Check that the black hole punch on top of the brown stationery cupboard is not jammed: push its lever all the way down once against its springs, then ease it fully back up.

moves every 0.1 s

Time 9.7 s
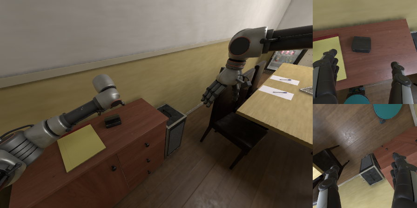C537 R574576356500600500402500482126t500425645i523574647m500574647r477574647e624505287 L432610385479587545590500543126t500576645i523426647m500426647r477426647e391586298

hold
hold
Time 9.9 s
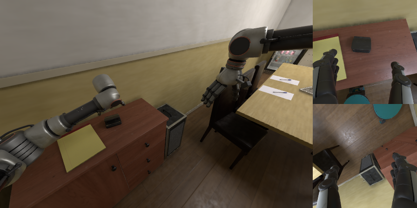C537 R574576356500600500402500482126t500425645i523574647m500574647r477574647e624505287 L432610385479587545590500543126t500576645i523426647m500426647r477426647e391586298

done
